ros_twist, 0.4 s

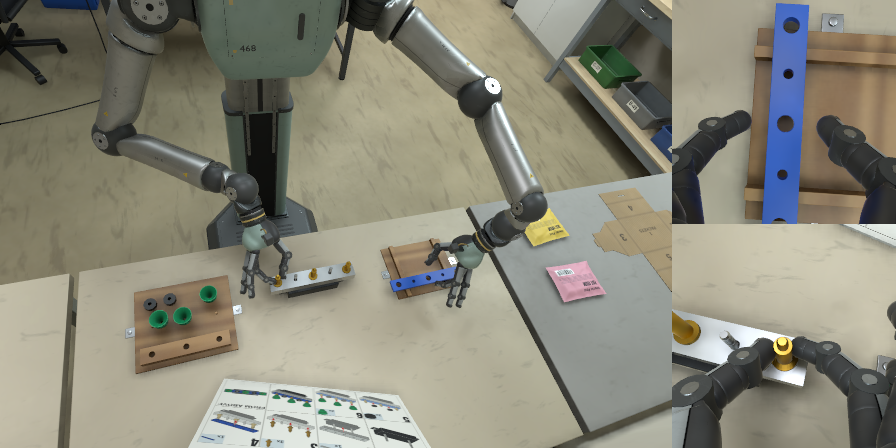R 534 -60 88, 73 22 -64, 31 -95 2, 9, tips 0 -15 144, 23 78 145, 0 12 146, -23 85 142. L 602 370 69, 4 -53 -85, -100 0 -5, 47, tips 0 33 145, 23 -102 130, 0 -32 147, -23 -102 129. Base. Camera 910 -149 972, -47 27 -84, 27 95 15

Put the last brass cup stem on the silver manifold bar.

right_twist: {linear: {x: 0.001, y: -0.001, z: 0.003}, angular: {x: 0.00, y: 0.00, z: 0.00}}
right_gripper: {position: 0.012}
right_thumb: {thumb_x: 0.000, thumb_y: -0.012, thumb_z: 0.003}
right_index: {index_x: 0.000, index_y: 0.000, index_z: 0.000}
right_middle: {middle_x: 0.000, middle_y: 0.018, middle_z: 0.004}
right_ring: {ring_x: 0.000, ring_y: -0.009, ring_z: 0.006}
left_twist: {linear: {x: 0.001, y: 0.000, z: -0.087}, angular: {x: 0.00, y: 0.00, z: 0.02}}
left_gripper: {position: 0.032}
left_thumb: {thumb_x: 0.000, thumb_y: -0.023, thumb_z: 0.000}
left_index: {index_x: 0.000, index_y: 0.000, index_z: 0.000}
left_middle: {middle_x: 0.000, middle_y: 0.023, middle_z: 0.000}
left_ring: {ring_x: 0.000, ring_y: 0.000, ring_z: 0.000}
cmd_vel: {linear: {x: 0.000, y: 0.000}, angular: {z: 0.000}}
